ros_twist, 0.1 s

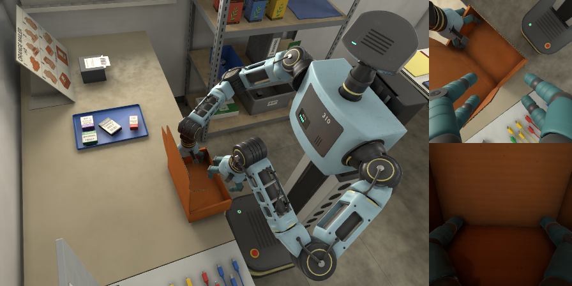R 461 -193 763, 0 -3 -100, 99 15 0, 105, tips 20 -59 129, 19 62 128, -19 53 131, -19 -54 131. L 407 45 997, 7 -26 -96, -72 65 -23, 63, tips 19 40 131, 19 -40 131, -19 -40 131, -19 40 131. Base. Camera 677 474 1794, -28 -56 -78, -95 29 13

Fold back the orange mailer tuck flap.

right_twist: {linear: {x: 0.000, y: 0.000, z: 0.000}, angular: {x: 0.00, y: 0.00, z: 0.00}}
right_gripper: {position: 0.089}
right_thumb: {thumb_x: 0.000, thumb_y: 0.000, thumb_z: 0.000}
right_index: {index_x: 0.000, index_y: 0.000, index_z: 0.000}
right_middle: {middle_x: 0.000, middle_y: 0.000, middle_z: 0.000}
right_ring: {ring_x: 0.000, ring_y: 0.000, ring_z: 0.000}
left_twist: {linear: {x: 0.055, y: -0.042, z: 0.051}, angular: {x: 0.37, y: -0.34, z: -0.37}}
left_gripper: {position: 0.064}
left_thumb: {thumb_x: 0.000, thumb_y: 0.000, thumb_z: 0.000}
left_index: {index_x: 0.000, index_y: 0.000, index_z: 0.000}
left_middle: {middle_x: 0.000, middle_y: 0.000, middle_z: 0.000}
left_ring: {ring_x: 0.000, ring_y: 0.000, ring_z: 0.000}
cmd_vel: {linear: {x: 0.000, y: 0.000}, angular: {z: 0.00}}
